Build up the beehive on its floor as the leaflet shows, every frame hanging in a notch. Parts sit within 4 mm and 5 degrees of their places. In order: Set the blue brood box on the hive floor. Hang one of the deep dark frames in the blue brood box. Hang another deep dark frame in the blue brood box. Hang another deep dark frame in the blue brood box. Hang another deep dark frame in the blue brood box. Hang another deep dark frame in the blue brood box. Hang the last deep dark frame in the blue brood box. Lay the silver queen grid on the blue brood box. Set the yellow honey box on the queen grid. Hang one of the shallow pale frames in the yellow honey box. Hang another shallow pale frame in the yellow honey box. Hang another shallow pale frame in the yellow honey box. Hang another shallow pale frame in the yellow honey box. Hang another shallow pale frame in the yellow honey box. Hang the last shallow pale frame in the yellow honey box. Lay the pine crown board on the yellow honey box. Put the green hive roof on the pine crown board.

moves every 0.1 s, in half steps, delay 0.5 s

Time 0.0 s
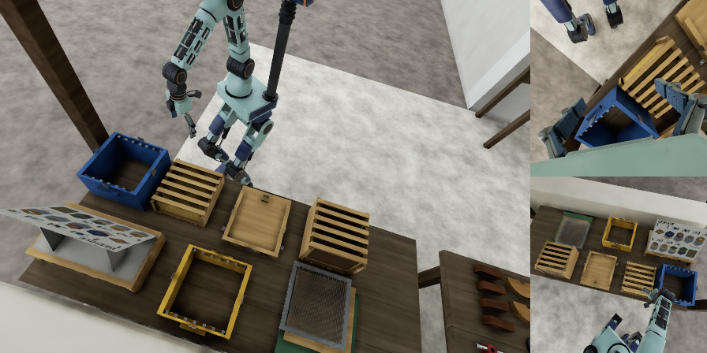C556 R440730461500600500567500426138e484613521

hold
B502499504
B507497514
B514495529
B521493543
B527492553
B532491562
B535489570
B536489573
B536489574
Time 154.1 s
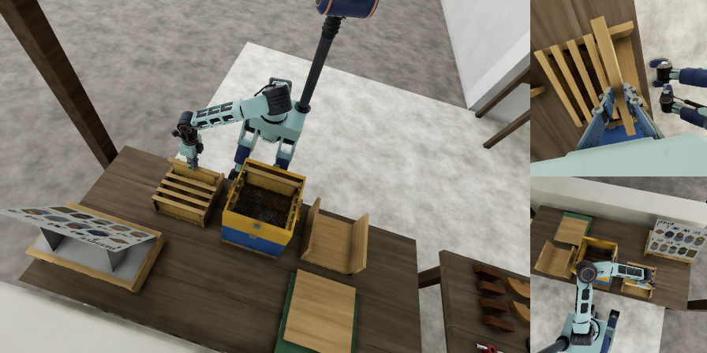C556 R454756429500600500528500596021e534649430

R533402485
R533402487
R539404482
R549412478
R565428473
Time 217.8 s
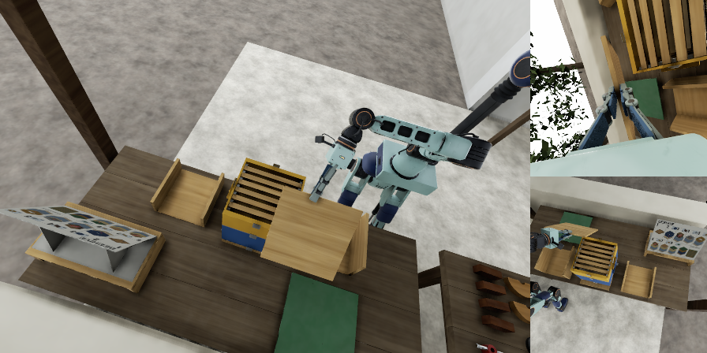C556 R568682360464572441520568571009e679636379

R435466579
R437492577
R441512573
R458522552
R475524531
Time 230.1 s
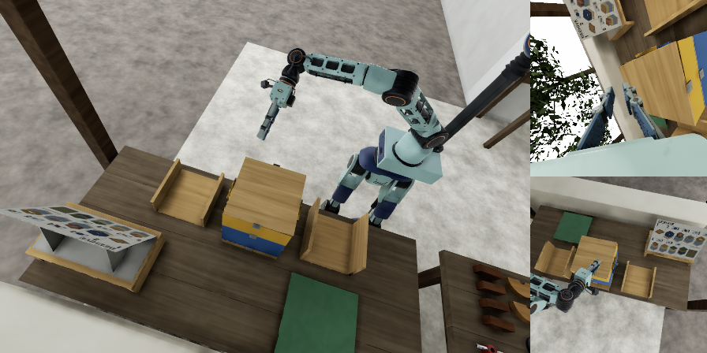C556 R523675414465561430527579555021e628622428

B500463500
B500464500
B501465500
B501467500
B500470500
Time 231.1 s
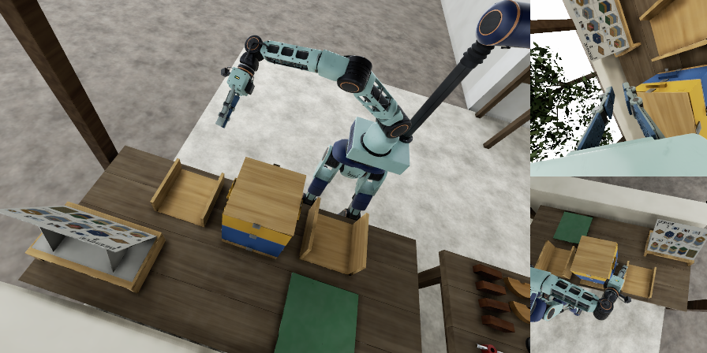C556 R486675424465561429527579555021e591622438

B500493500
hold
hold
hold
hold
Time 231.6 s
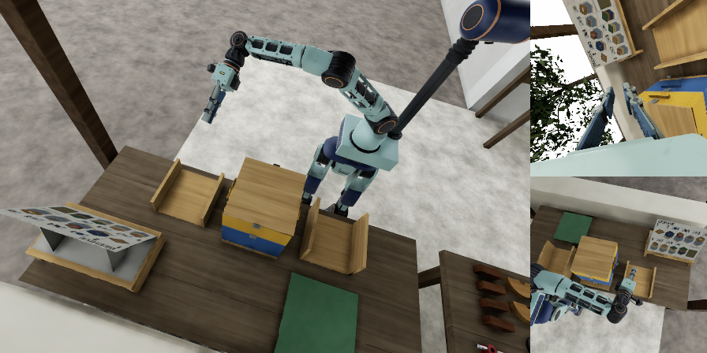C556 R474675427465561429527579555021e579622441

hold
hold
R510504492498504496506
R521508483495508488500
R539512472495512482500
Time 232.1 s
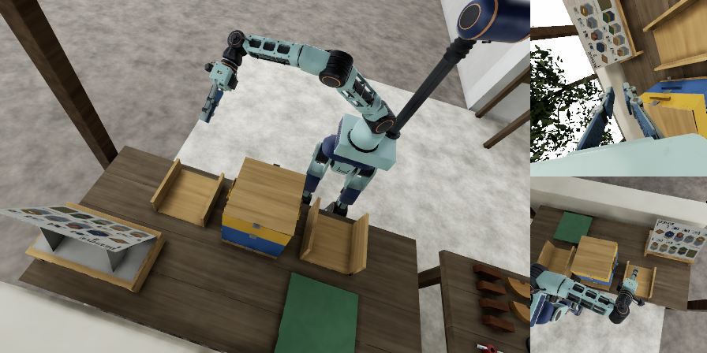C556 R473675428465561429527579555021e577622442

R550518462493514476500
R558520455491518470500
R560522453491518468500
R562522453491518468500
R562522453491520468500
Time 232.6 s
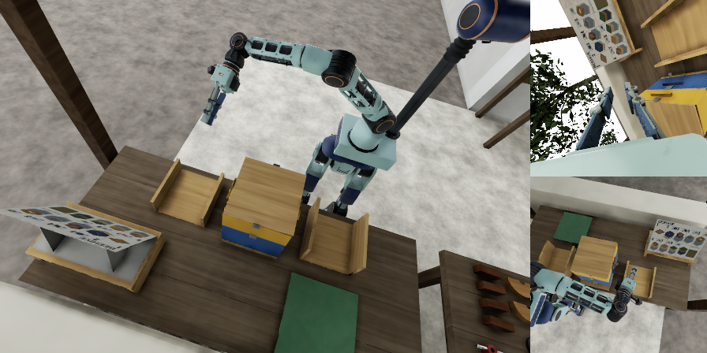C556 R475676425465562430534578552027e579621440

R562522453491520468500
R562522453491518468500
R562522453491518468500
R562522453491518468500
R562522453491518468500
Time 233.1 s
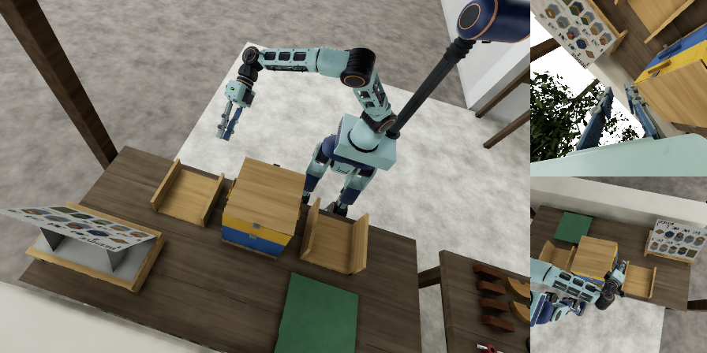C556 R492682413470564430562569537027e589612431

R560522453491520470500
R560522453491520470500
R562522453491518468500
R560522453491518468500
R562522453491518468500
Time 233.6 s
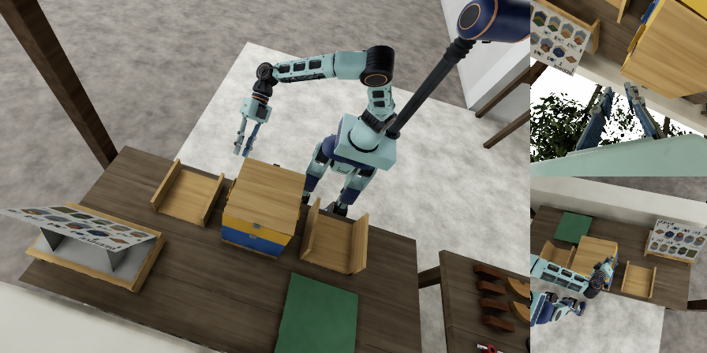C556 R509688401476566429585550517027e600606426

R564522453491518468500
R562522453491520470500
R560522453491520470500e526492491
R562522453489520468500e524494489
R562522453489520468500
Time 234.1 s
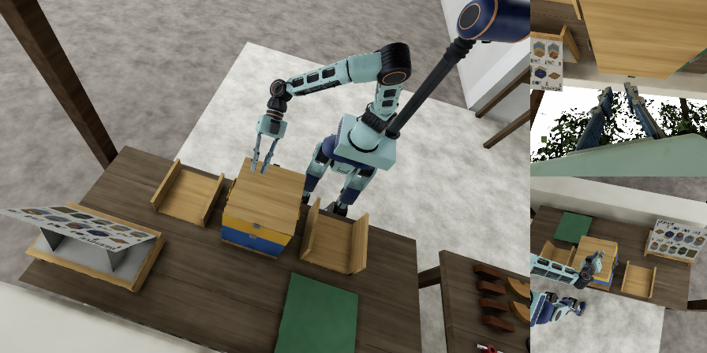C556 R525695388481565427597524496027e610601424

R560522455491518470500
R560522455491518470500
R562522453491518468500
R564522451491518468500
R562522453491520470500
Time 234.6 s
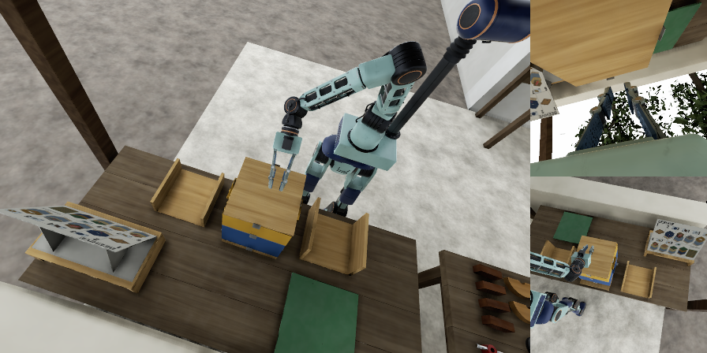C556 R543701375485563424597494477027e617598422

R560520455489520470500
R560522455489520470500
R560528455491518468500
R562532453491518468500
R562544451491520470500e504524452
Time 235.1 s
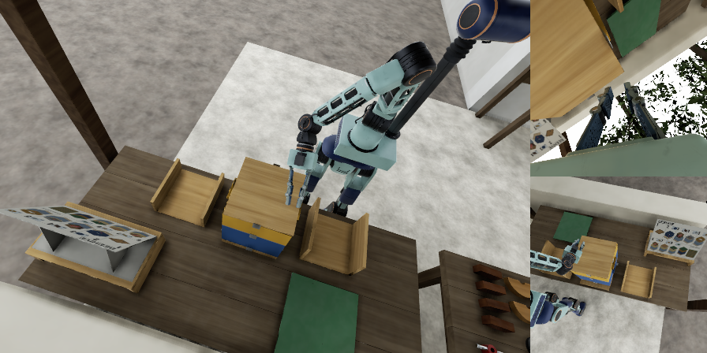C556 R559707362489560420585465462027e622597421

R562558453491520470500e497536434
R560566453489520470500e491546428
R560568453489520470500e491554426
R562568453489518468500e495558426
R560566455491518468500
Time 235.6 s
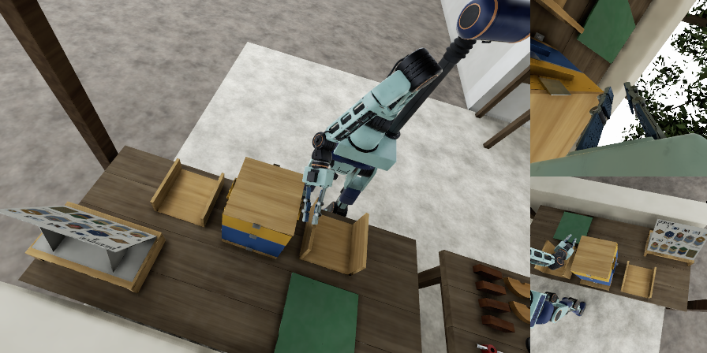C556 R576714350490555417563439452027e625598416

R562568455491520470500
R560568453491520470500
R562568453489520470500
R560570455489520470500
R556572458491518472500e506580448
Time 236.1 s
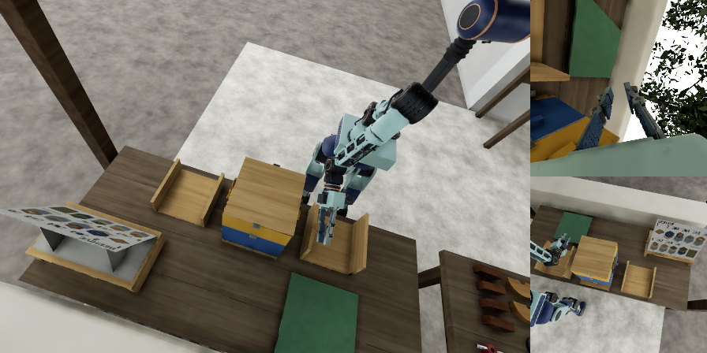C556 R593732337489550414533420450027e624611397

R548576462493514474500e508582452
R531578477495508484500e500582460
R516580489498504492500
R504580498
R502578500
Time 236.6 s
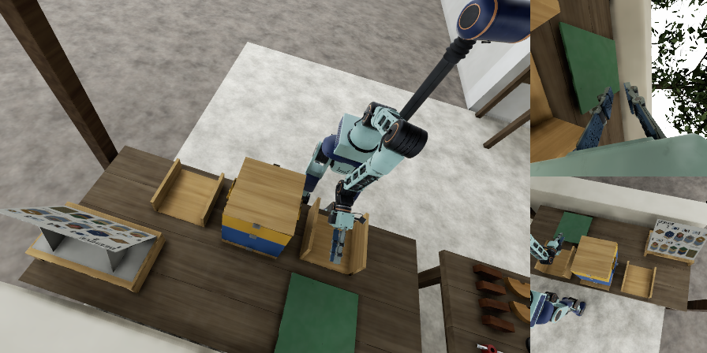C556 R609751324486545412499411455027e624630380

R500578502
R500576502e497578488
R500564500e502564492
R500546500e502546496
R500522500e502520498
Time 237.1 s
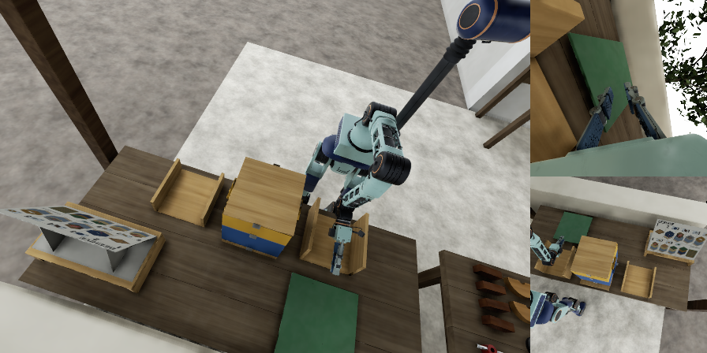C556 R615773320485543411488410458027e624654370

R500506500
hold
hold
R498514502
R498530498
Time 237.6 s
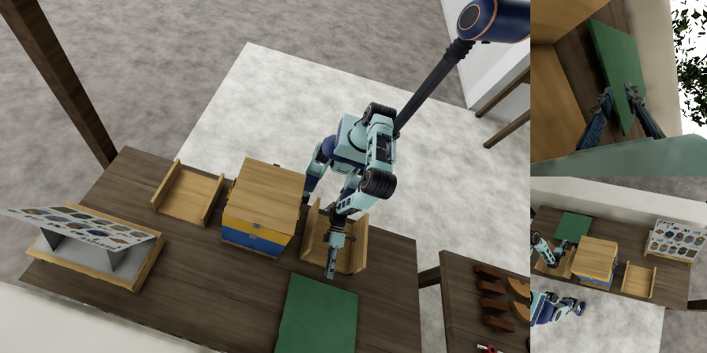C556 R615790320486543411488410458027e623672367

R497536486
R495530472
R495522470
R495516474
R495512476
R495510478
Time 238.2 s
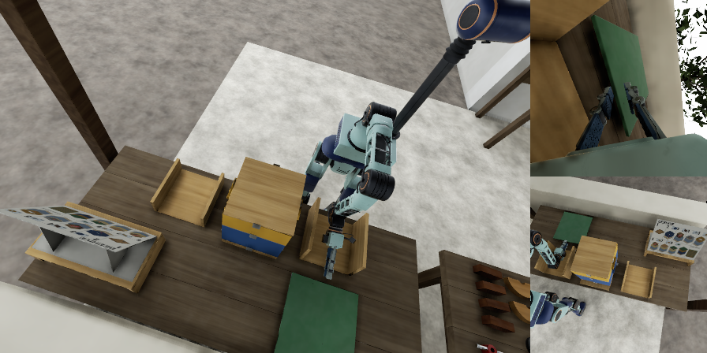C556 R615793320486543411488410458027e622676367

R497506486
hold
hold
hold
R500498500500500500472
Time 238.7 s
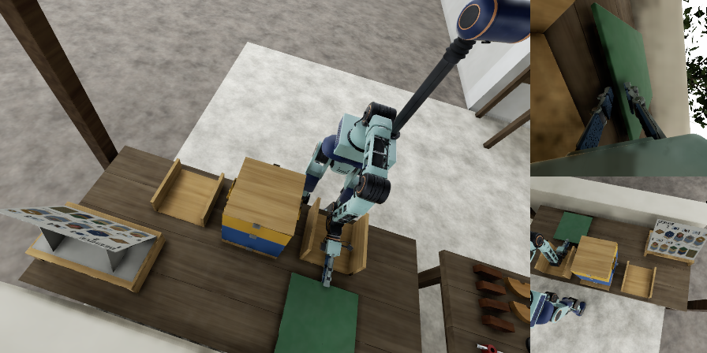C556 R614799312486543411488410458027e622681367

hold
hold
hold
hold
hold
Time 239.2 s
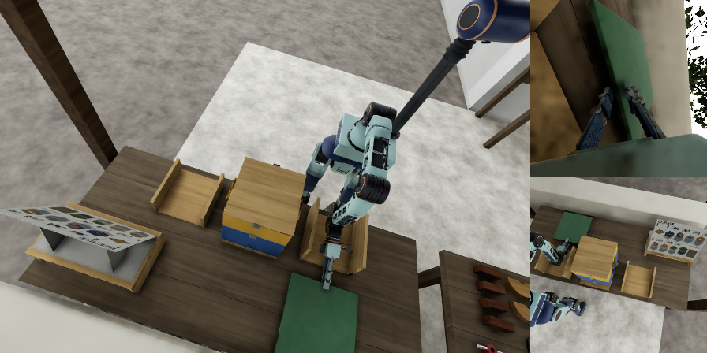C556 R614800310486543411488410458027e622682367

R500500502
R502486502e504476498
R502468502e506458496
R500448500
R500436500
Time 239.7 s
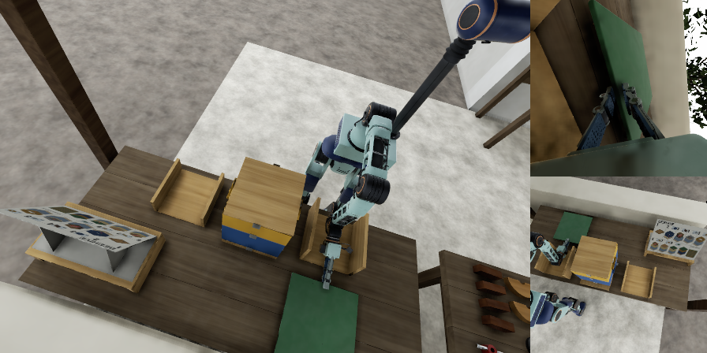C556 R614799310485542410489409459019e623682367

R500422500
R500412502504502498500
R500404502506500496500e507390520
R500398500512500493500e513374531
R500398498520500493500
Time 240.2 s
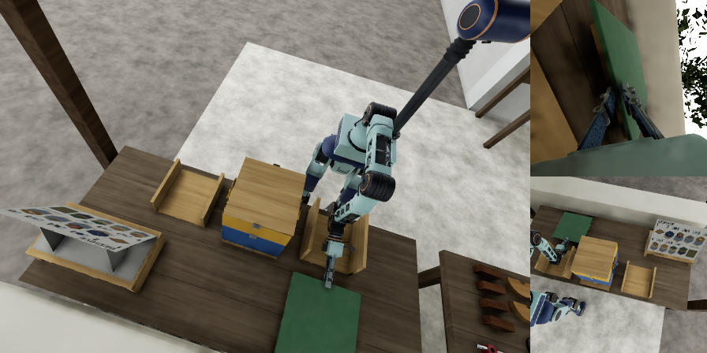C556 R614792310485543411489410459017e623676367

R500400498528500491500
R500410498532500489500
R500420498532500491500
R500426496532500491500
R500432498532500491500
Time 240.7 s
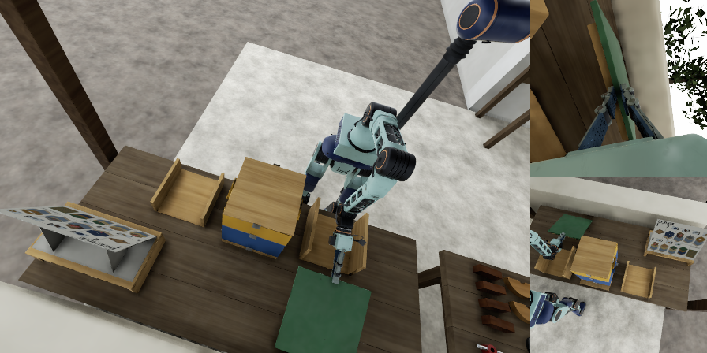C556 R614767310486549414486413453012e625649371

R498434500532500491500
R498440500532500491500
R498444498532500491500
R498450500532500491500
R500456500532500491500
